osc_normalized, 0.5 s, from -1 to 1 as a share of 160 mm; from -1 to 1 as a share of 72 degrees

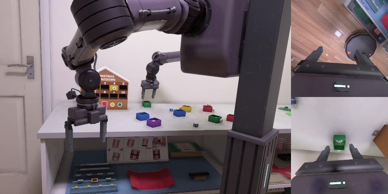R 677 -345 72, 27 -17 -95, 39 92 -5, 65. L 271 388 72, 0 0 -100, 0 -100 0, 110. Base. Camera -324 771 372, 66 -72 -20, -73 -68 6

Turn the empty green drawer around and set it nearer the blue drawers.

[0.040, -0.057, -0.017, 0.026, -0.008, -0.075, -0.18, 0.000, 0.000, 0.000, 0.000, 0.000, 0.000, -1.00, 0.000, 0.000, 0.000]
